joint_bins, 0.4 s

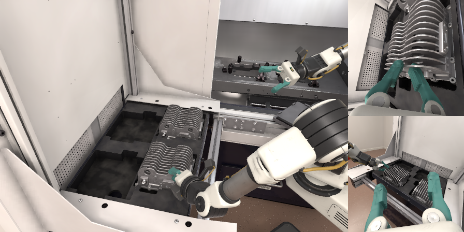R joints 70 35 99 140 102 34 3, 346 102 1157, 22 97 -9, 89 -16 42, 72. L joints 109 42 34 124 78 46 -52, 315 493 949, 92 -3 -39, -39 -23 -89, 10. Torso joints 657. Camera -132 776 1564, 68 -43 -59, -53 -85 0

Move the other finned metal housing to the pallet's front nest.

128 128 128 128 128 128 128 255 136 147 130 121 120 132 126 20 128
